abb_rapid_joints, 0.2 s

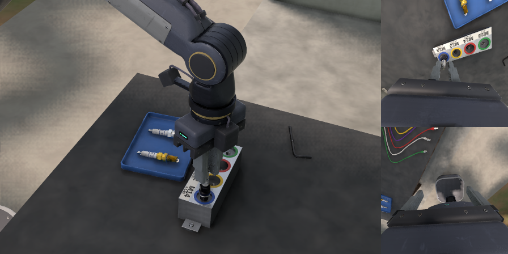R joints -34 39 13 68 -22 89 49, 441 57 279, 0 0 -100, 0 -100 0, 110. L joints 33 33 -15 66 -6 68 -16, 426 593 109, 0 0 -100, -46 89 0, 18. Torso joints 458. Camera 1050 360 751, -73 24 -64, 28 96 3
T_ROB_R: MoveAbsJ [-34.3,38.7,13.1,67.9,-22.0,89.3,48.9], vmax, fine, tool0;
T_ROB_R: g_MoveTo 110.0;
T_ROB_L: MoveAbsJ [33.5,32.7,-14.8,65.9,-6.4,67.8,-16.1], vmax, fine, tool0;
T_ROB_L: g_MoveTo 18.2;
Set_torso [457.6];

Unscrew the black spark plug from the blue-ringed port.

T_ROB_L: MoveAbsJ [36.6,32.5,-9.3,65.7,-9.9,68.3,-42.1], vmax, fine, tool0;
